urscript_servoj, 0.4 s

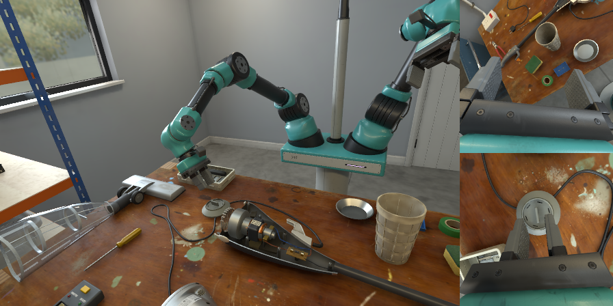R joints 5 48 67 17 63 85, 744 -274 101, 7 57 -82, 99 -14 -1, 26. L joints -12 -6 122 -45 23 166, 525 298 409, 75 -11 -66, -56 -64 -53, 94. Camera 1312 215 540, -76 -50 -41, -51 85 -11
servoj([0.0855, 0.8310, 1.1687, 0.2960, 1.1071, 1.4916]) # right
rq_move(184) # right
servoj([-0.2074, -0.1106, 2.1374, -0.7855, 0.3994, 2.8953]) # left
rq_move(0) # left

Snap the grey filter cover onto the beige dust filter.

servoj([0.0878, 0.8779, 1.1980, 0.3080, 1.0352, 1.4641]) # right
